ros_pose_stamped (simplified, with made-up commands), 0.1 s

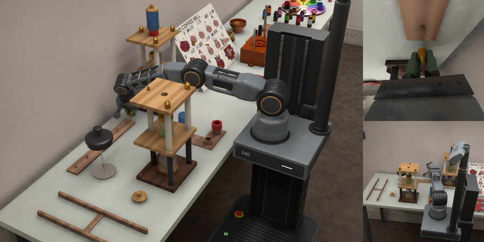R 131 -637 867, -33 -9 -94, 27 -96 0, 19. Base. Camera 1491 477 2006, -70 -44 -57, -51 86 -3
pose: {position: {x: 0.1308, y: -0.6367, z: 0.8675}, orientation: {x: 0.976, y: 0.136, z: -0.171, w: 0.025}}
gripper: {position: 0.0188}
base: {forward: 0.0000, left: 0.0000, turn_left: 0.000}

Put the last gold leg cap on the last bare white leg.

pose: {position: {x: 0.1509, y: -0.6167, z: 0.9074}, orientation: {x: 0.976, y: 0.136, z: -0.171, w: 0.024}}
gripper: {position: 0.0000}
